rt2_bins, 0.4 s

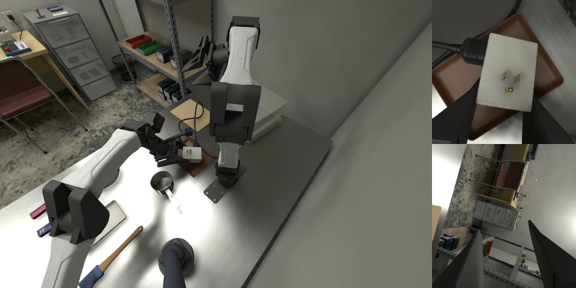R 299 -375 324, 84 42 -34, 13 45 88, 60. L 238 -258 53, -22 -41 -89, -73 68 -13, 55. Camera -110 -55 637, 41 -44 -80, -74 -68 0

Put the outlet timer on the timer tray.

0 128 128 128 128 128 128 50 127 128 117 128 130 128 103
